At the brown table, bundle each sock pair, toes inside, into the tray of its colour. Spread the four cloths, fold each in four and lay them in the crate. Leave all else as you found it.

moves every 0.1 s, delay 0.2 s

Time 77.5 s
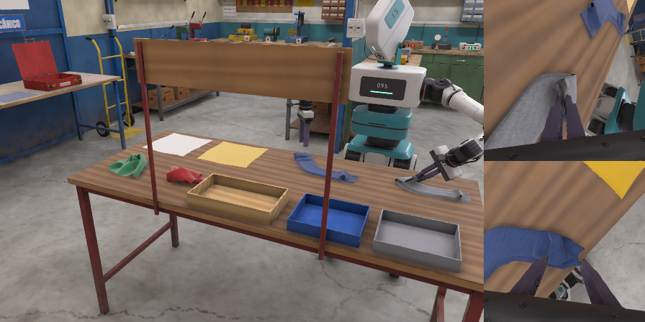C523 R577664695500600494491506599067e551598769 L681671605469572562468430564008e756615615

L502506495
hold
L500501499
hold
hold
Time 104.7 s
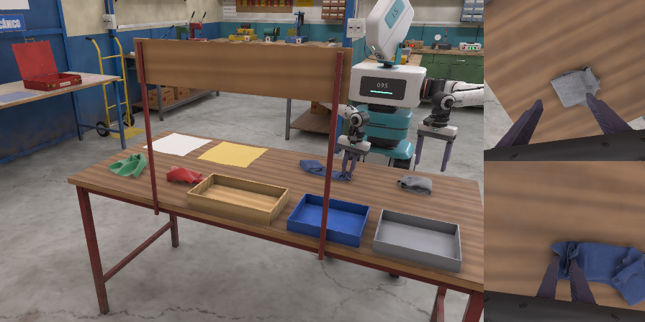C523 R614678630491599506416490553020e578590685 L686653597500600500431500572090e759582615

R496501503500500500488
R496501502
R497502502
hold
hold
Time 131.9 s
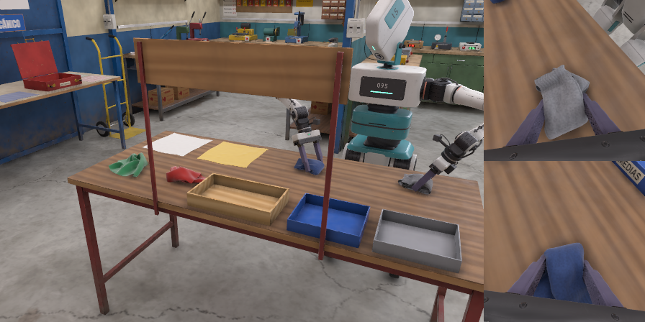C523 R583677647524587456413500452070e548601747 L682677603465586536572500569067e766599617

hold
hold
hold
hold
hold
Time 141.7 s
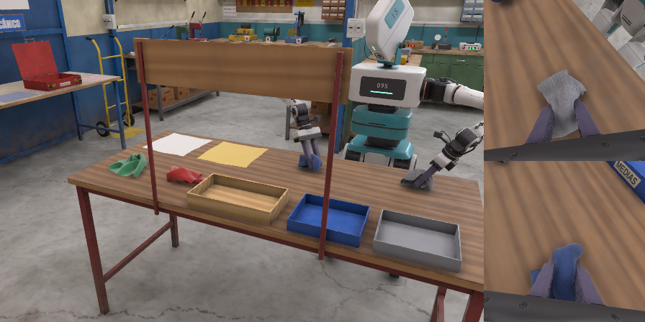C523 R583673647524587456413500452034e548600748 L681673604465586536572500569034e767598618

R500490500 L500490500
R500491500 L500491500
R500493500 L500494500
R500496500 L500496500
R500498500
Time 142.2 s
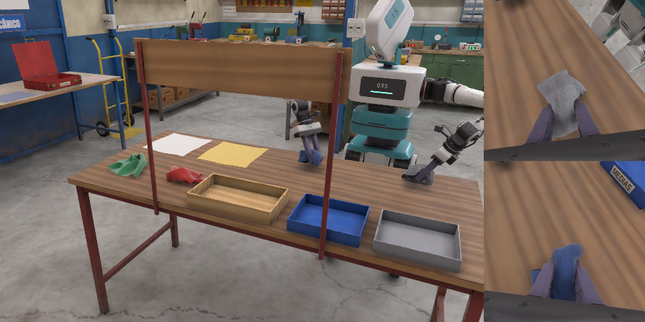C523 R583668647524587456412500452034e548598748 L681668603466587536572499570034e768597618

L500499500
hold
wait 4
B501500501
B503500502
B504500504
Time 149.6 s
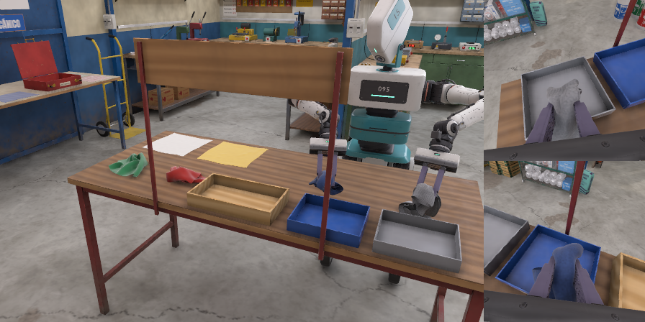C523 R571648546485570430402500520034e563597666 L644650520461574444418501558033e732586598

R497507485498503500500 L493507484499493501500
R497515488 L494515486
R498520490 L495521487
R498519493 L496520491
R499513495 L497513494
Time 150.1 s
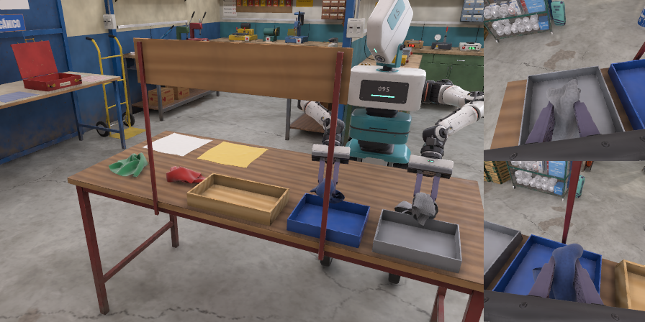C523 R569652537480567429404500527034e572600659 L640654511469572438410500544033e720590597

R499507498 L498506497
hold
hold
hold
hold
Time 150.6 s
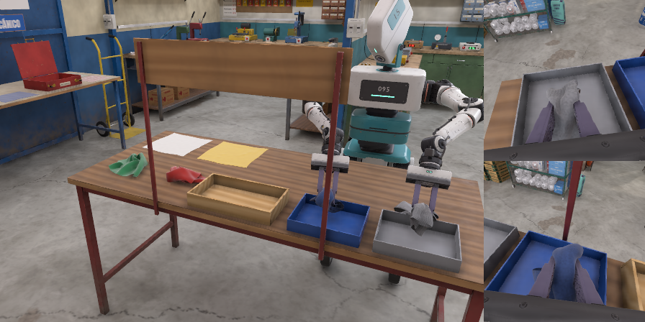C523 R569658534480567429404500527034e576604657 L639661508469572438410500544033e715595597

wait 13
R501502500 L500500500500500500497
R501504501 L500500500500500500490
R501507502
R500508502 L500499500500500500490
R500510502
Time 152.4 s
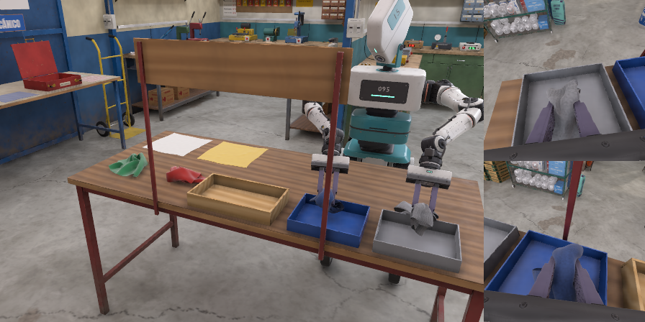C523 R569659534480567429404500527034e576604657 L639661508469572438410500544033e716595597

R500511502 L500499500500500500490
R500512501500501501500 L500499500500500500490
R500512500e504502499 L500499500500500500490
R501512500 L500499500500500500490
R500511500 L500499500500499500493
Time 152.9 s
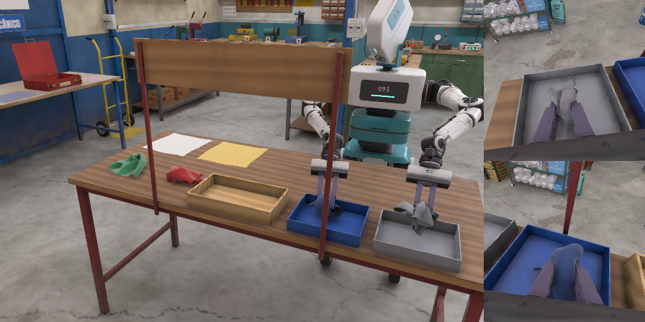C523 R569664535479567429404500528034e576607657 L639660508469572438410500544022e716595597

R501512499 L500499500500500500493
R500511498
R499510498
R499509498 L500500500
R500507498 L500499500
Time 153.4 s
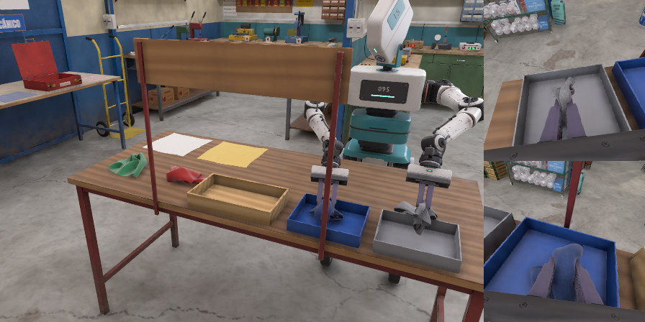C523 R569671535479567429404500528034e579610656 L639660508469572438410500544008e716595597

R500505498
hold
hold
hold
hold
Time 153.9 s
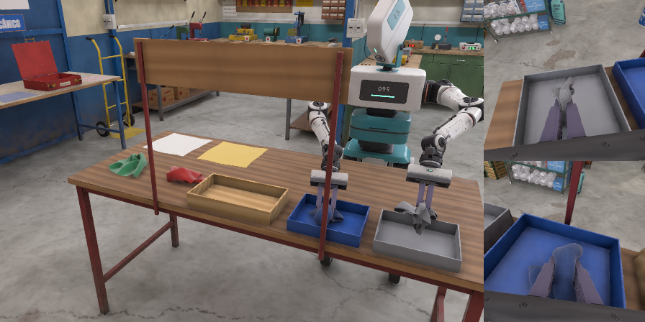C523 R569674534479567429404500528034e582612655 L639659508469572438410500544008e716595597

hold
hold
R499500500500500500508
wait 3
R501501500500500500510
hold
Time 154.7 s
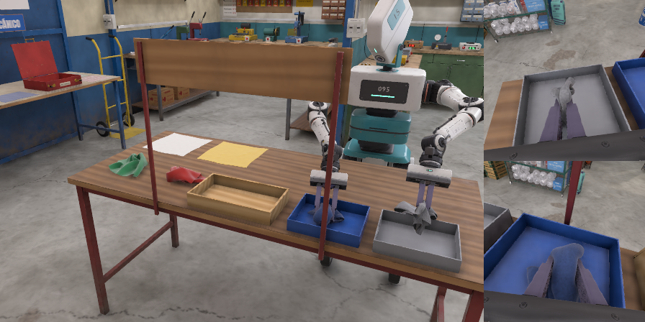C523 R568674534479567429404500528042e582612655 L639659508469572438410500544008e716595597

R500500500
hold
R500500500499500500512
hold
R500500500500500500500
hold
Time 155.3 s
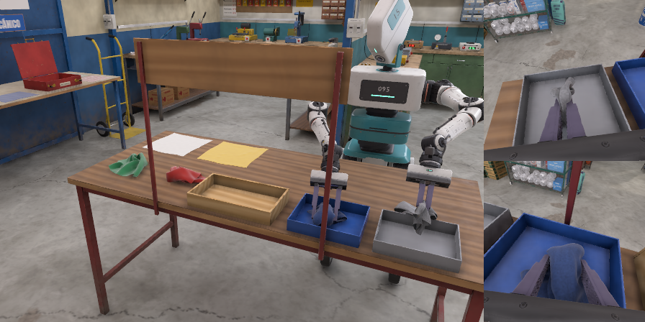C523 R569674534479567428404500528064e582612655 L639659508469572438410500544008e716595597

R500500500500500500514
hold
hold
hold
R500500500500500500516
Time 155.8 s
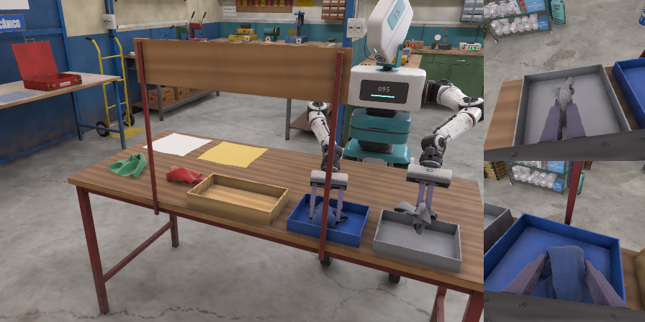C523 R569674534479566428404500528078e582612655 L639659508469572438410500544008e716595597

hold
hold
hold
R500500500500500500516
hold
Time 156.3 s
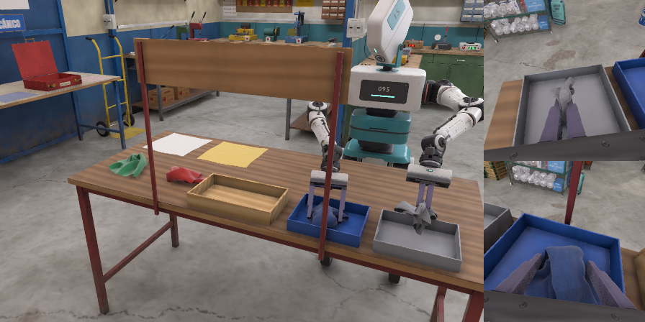C523 R569674534479566428404500528094e582612656 L639659508469572438410500544008e716595597

hold
hold
R500500500500500500508
hold
hold
hold
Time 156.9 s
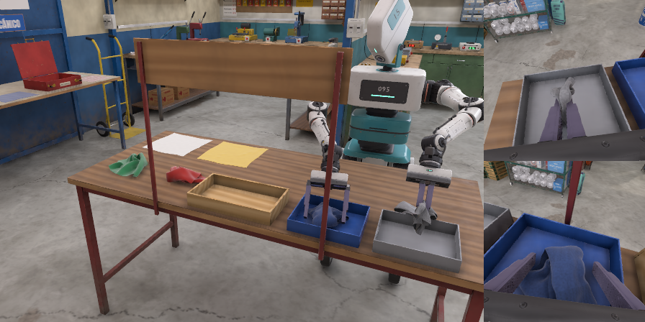C523 R569675534479566428404500528118e582612656 L639659508469572438410500544008e716595597

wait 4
R500500499
hold
hold
hold
R500496501
R500491502
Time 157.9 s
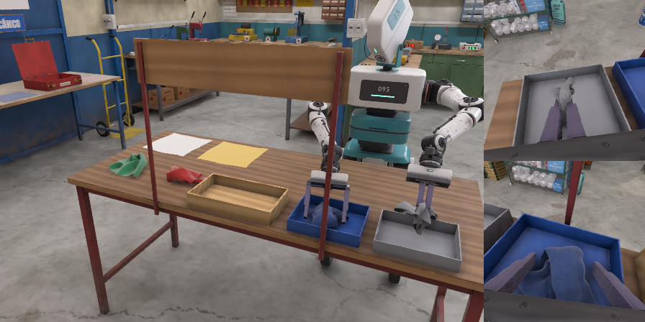C523 R569674534479566428404500528118e582612655 L639659508469572438410500544008e716595597

R499485504
R500481505
R502478507501500499500
R503478509502500499500
R503478510505500498500
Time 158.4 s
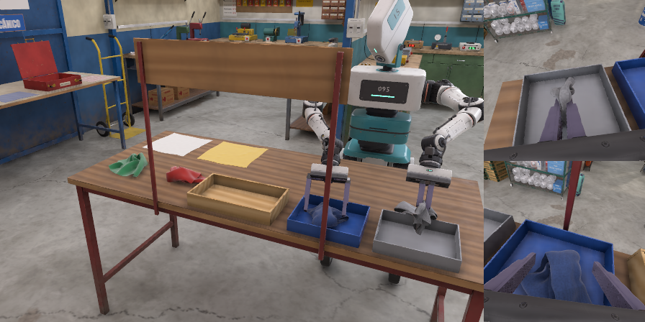C523 R569667536479567428404500528118e577609657 L639659508469572438410500544008e716595597

R504480511510501496500e501481498
R506481513513502495500e508478493
R508482516514503495500
R508483518515503495500
R509483518514502495500
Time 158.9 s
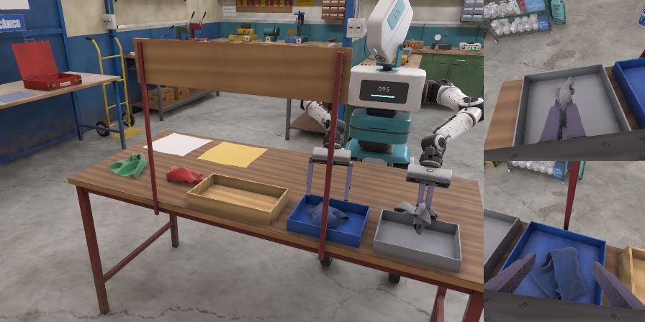C523 R571656542482578440405501530118e574600658 L639660508469572438410500544008e716595597

R509485517513502496500
R508488515511502496500
R507491512508502497500
R504495509506501498500
R502497505
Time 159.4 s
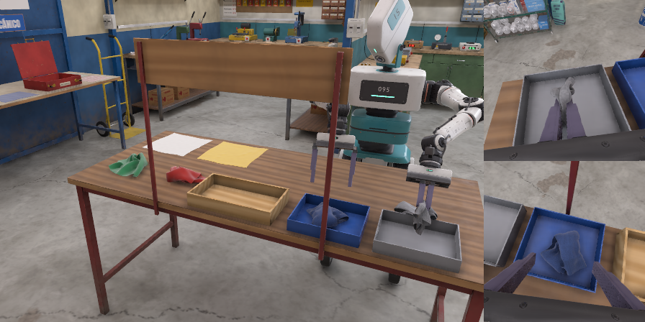C523 R576648551488591461406502535118e583592653 L639659508469572438410500544008e716595597

hold
hold
hold
R500500502501501500500 L501497503499500500500e504493500
R501499506502501500500 L502493505499499501500
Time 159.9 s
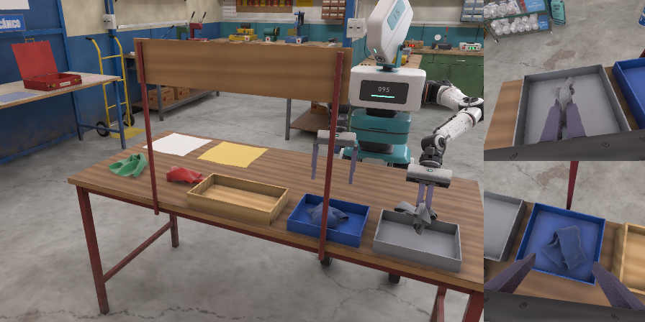C523 R577646553489593464406502535118e585590652 L639659508469572438410500544008e716595597

R501498510502501499500 L504488508498499501500
R501497513502502499500 L505486511498500501500
R501496515503503499500 L506482513498500501500
R502496518504503499500 L507480516498500501500
R502497518504503499500 L507479516497500501500
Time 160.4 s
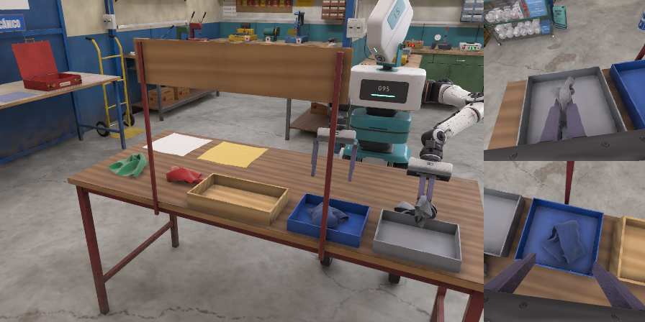C523 R578645558489594468407502538118e581589654 L641654512469570435410500543008e721590597

R501497518504502499500 L506479516497500502500e519486503
R501498518504502499500 L506480516497500502500e518485504
R501498518504503499500 L507480516497500501500e518489504
R502499518504502499500 L507480516498500501500e517491504
R501500518504501499497 L507481517498500501500e515492504
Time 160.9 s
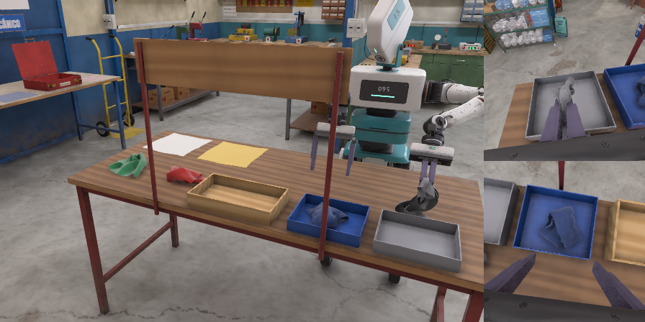C523 R578644568488596475410500543118e574588658 L645642522467565431410500543008e733583598

R500501518504500498497 L506481517498500501500e515491505
R501501518504500498500 L506481518498500501500
R501501518504500498500 L506481519497500501500
R501500518503500498500e489498508 L506481519497500501500
R499500518503500498500e489495509 L506481519498500501500
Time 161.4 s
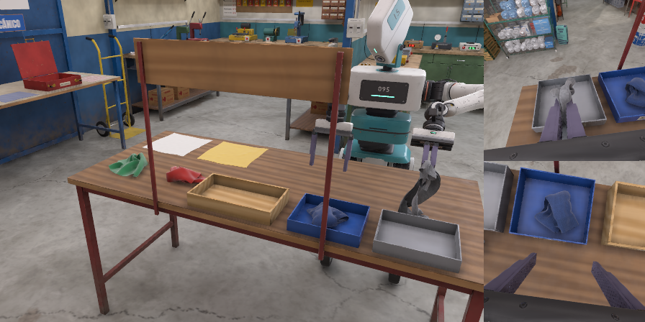C523 R579644578491598482410500544115e568588662 L649631531465560428410500543008e742578601

R499500517504500498497e491498509 L505481519498500501500
R500500517504500498500 L505481518498500501500
R500500517504500499500 L504480517498500501500
R500501517504500499500 L505480516498500501500
R500500516503500498497 L504479515497500501500
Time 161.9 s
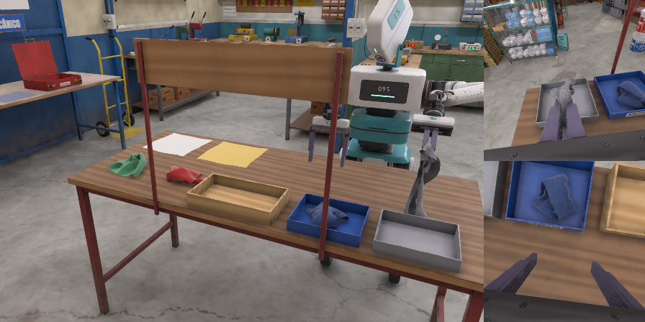C523 R579644587494599488410500544112e562587667 L652620542464556425410500543008e749574604

R500500516503500498500 L504479514497500501500e507490506
R500500516503500499500 L503478513497500501500
R500500515503500499500 L503477512498500501500
R500500515502500499497 L503477512498500501500
R500500514502500499500 L503476511498500501500
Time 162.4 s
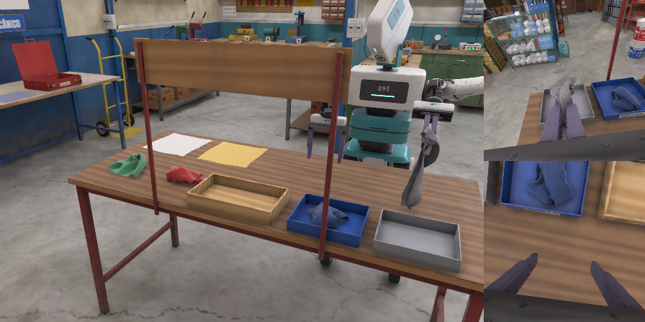C523 R579644596496600493410500544109e558587671 L654609550463551423410500544008e754570607

R500500514502500499500 L503475511498500501500
R500500514502500499500 L502475510498500501500e504489507
R500500514502500499496 L502475510497500501500
R500500513502500499500 L502474509497500501500
R500500513502500499500 L502474508498500501500
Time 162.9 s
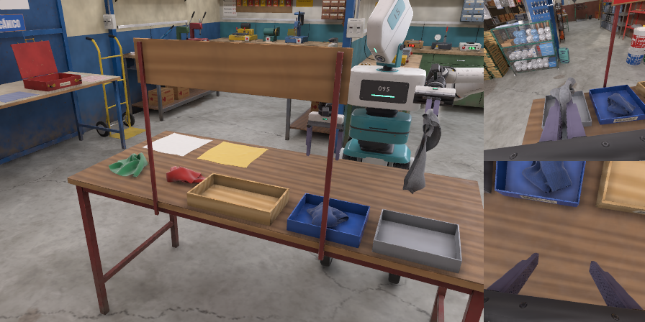C523 R579644604498600496410500544102e554588676 L656595556461547420410500544008e757565610

R501500512502500499500 L501476507498500501500
R500500510502500499500 L501479506498500501500
R500500507 L501484504
R500500505501500500500 L501489502499500501500
L500494501e500495503
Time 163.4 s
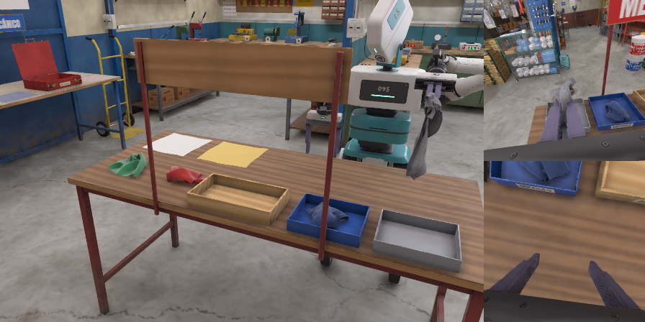C523 R579644611500600500410500544102e551589679 L657582560461543419410500544008e758561613

L500498500
hold
hold
L500500500
hold
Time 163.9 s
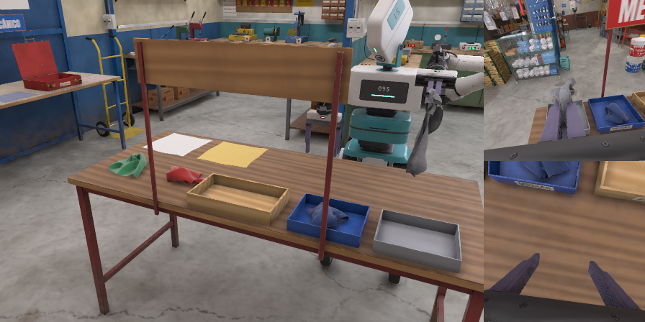C523 R579644612500600500410500544102e551589680 L657580560460542418410500544008e758560614

hold
hold
hold
hold
hold
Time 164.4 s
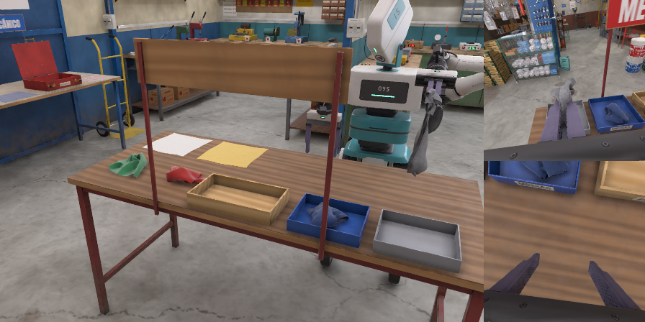C523 R579644612500600500410500544102e551589680 L657580560460542418410500544008e758560614

hold
hold
hold
hold
hold
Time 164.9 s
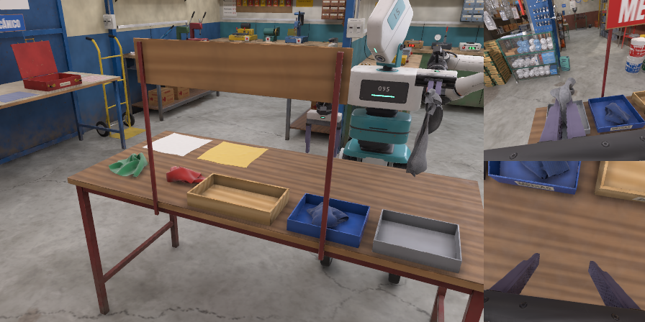C523 R579644612500600500410500544102e551589680 L657580560460542418410500544008e758560614

R499500501 L503501501500502499500
R498500503 L506501502500504499500
R498500504 L510501503500506500500
R498500506 L514503504500509500500
R497500507 L517504504501511499500
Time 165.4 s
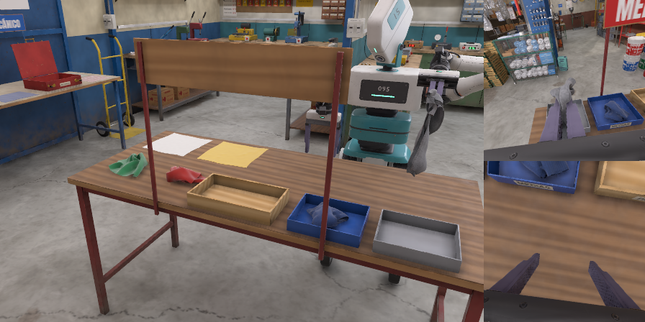C523 R579644612500600500410500544102e551589680 L659580561457542420412500547008e761561614

R496500508 L518505505501512499500
R496500508 L518504506501513499500
R497500508 L518505507501513499500
R496500508e496498507 L518505507501512499500
R496501508e496498507 L518505507501512499500
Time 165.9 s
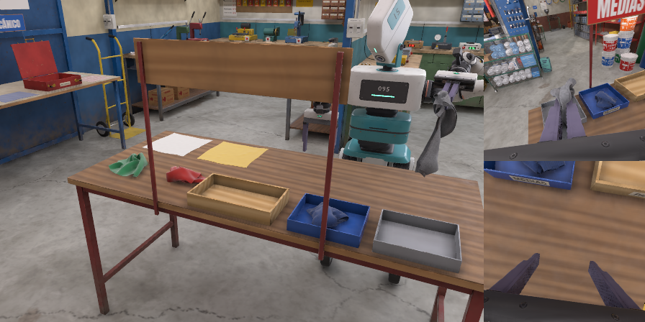C523 R577644616500600500410500544102e548589684 L668582564442544432424501565008e777572621

R496500508e496500507 L517504506501513499500
R496500508e496499508 L517505507501513499500
R496500508 L517505507501513499500
R495500508 L516504507500513499500
R496500508 L515505508500513499500
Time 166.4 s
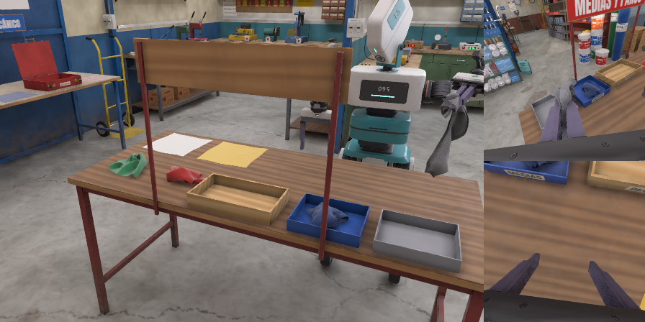C523 R575644621500600500410500544102e546589688 L678585567428546448442500581008e788584631

R496500508 L515506508501513499500
R496500508 L515505508501513499500
R496500508 L514504509500513499500
R496500508 L514505509500512499500
R496500508 L514506509500512499500
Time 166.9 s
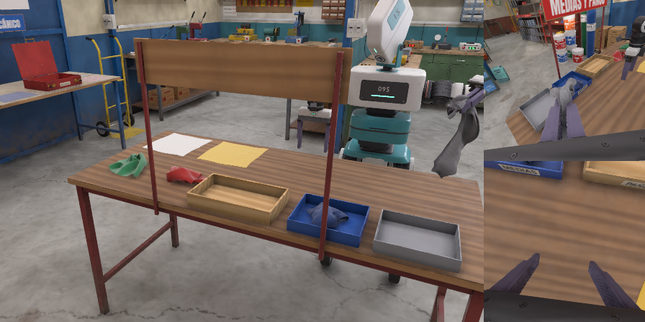C523 R573644625500600500410500544102e544589693 L687587572418547468463500593008e792590636

R496500508 L514506509500513499500
R496500508 L513505509500513499500
R496500508 L513505509501513499500
R496500508 L513506509500513500500
R496500508 L513506509500513500500
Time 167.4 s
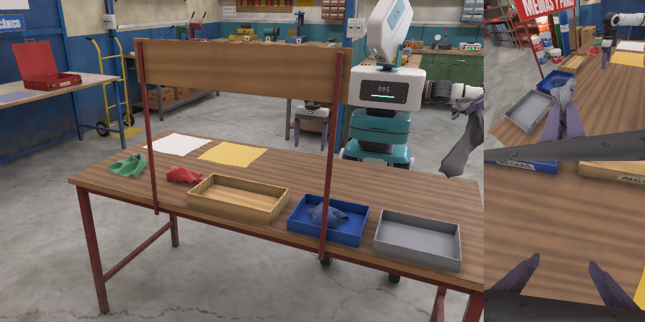C523 R571644630500600500410500544102e542589698 L695590577413548488487501599008e793592638

R496500508 L514506509500513499500
R496500508 L513505509500513499500
R496501508 L512505510500512499500
R496500508 L512506510500512499500
R496500508 L512506509500513499500
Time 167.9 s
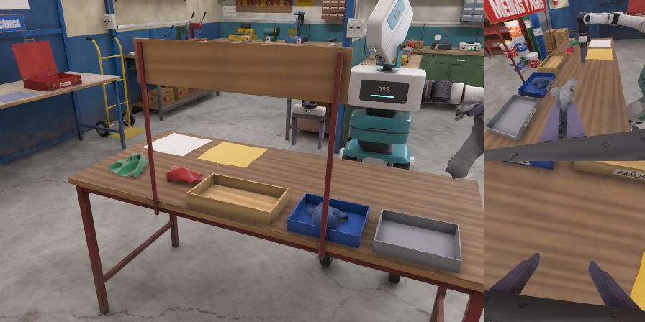C523 R568644634500600500410500544102e540590702 L702593582413548510511501599008e792591636

R496500508 L512506509500513499500
R497500508 L511506510500512499500
R497500507 L510505509500511499500
R497500506 L508505507500510499500e495494494
R497500505 L506504506500508499500e496493495
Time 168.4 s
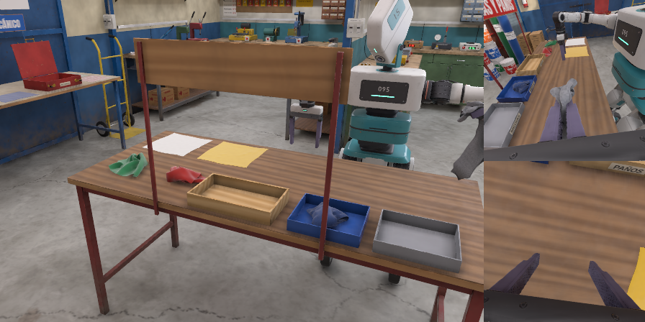C523 R567644639500600500410500544102e539590707 L709596587418550529534501594008e790590633

R498500503 L504502504500506499500
L502501502
hold
hold
R500500501
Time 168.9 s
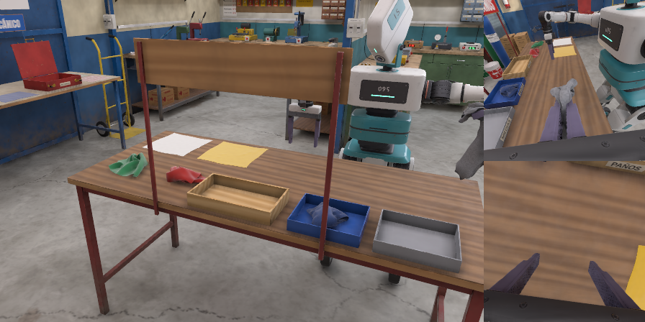C523 R566644640500600500410500544102e539590709 L711598589422550538544500590008e788587630

hold
R500500500
hold
hold
hold
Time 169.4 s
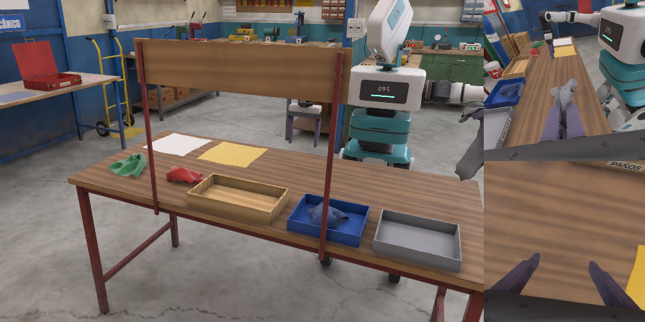C523 R566644641500600500410500544102e539590709 L711598589422551538544500590008e788587630

hold
hold
hold
hold
hold
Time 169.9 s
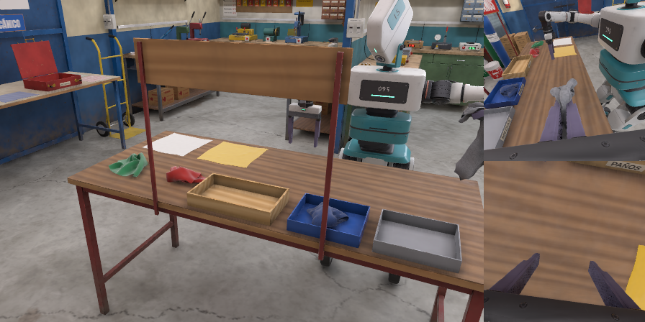C523 R566644641500600500410500544102e539590709 L711598589422551538544500590008e788587630

hold
L502500504500502500500
L504501507499504499500
L505501510499506498500
L506501513498509498500
L507503514498511497500
L507504514498511497500
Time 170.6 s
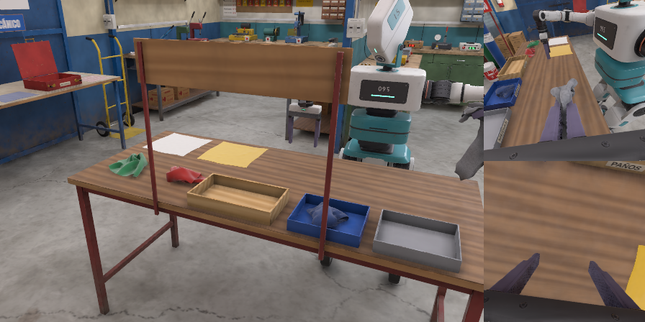C523 R566644641500600500410500544102e539590709 L713598592425552541548500588008e788587630

L505505512498511497500
L504506510498512496500
L504506508497512496500
L502506505497512497500
L498508503498509498500
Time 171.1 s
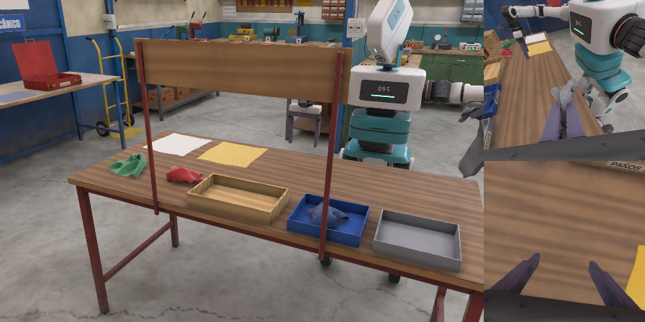C523 R566644641500600500410500544102e539590709 L716600599438558553566500576008e786586628

L493511501499505498500
L487514500499503498500
L482517498498502499500
L480518498498501499500
L480517498499501499500
